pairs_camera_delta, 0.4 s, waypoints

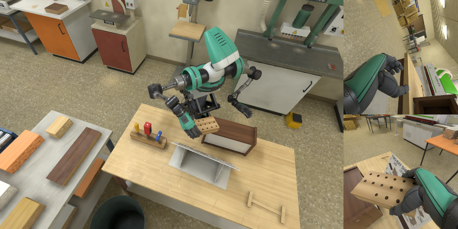R 149 76 1039, 53 36 77, 30 76 -57, 85, tips 14 -4 124, 20 96 126, 3 96 126, -13 96 122, -28 105 102. L 649 -1 1490, 0 68 -73, -95 -22 -20, 44, tips 15 -17 124, 21 -76 125, 4 -76 125, -12 -77 121, -27 -79 109. Base. Camera 1209, 3 -60 -80

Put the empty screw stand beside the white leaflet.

R: position x=-133 y=+28 z=-70 rotation rx=-0.5 ry=+12.7 rz=+16.4 grip=-15 thumb thumb_x=+3 thumb_y=+56 thumb_z=-5 index index_x=-1 index_y=-33 index_z=-1 middle middle_x=+2 middle_y=-23 middle_z=-3 ring ring_x=+1 ring_y=-10 ring_z=+1 little little_x=+0 little_y=+0 little_z=+0 | L: position x=+0 y=+0 z=+0 grip=+1 thumb thumb_x=+1 thumb_y=+0 thumb_z=+0 index index_x=+0 index_y=-1 index_z=+0 ring ring_x=+0 ring_y=+0 ring_z=+0 little little_x=+0 little_y=+0 little_z=+0 | base forward=+0 left=+0 turn_left=+0.0
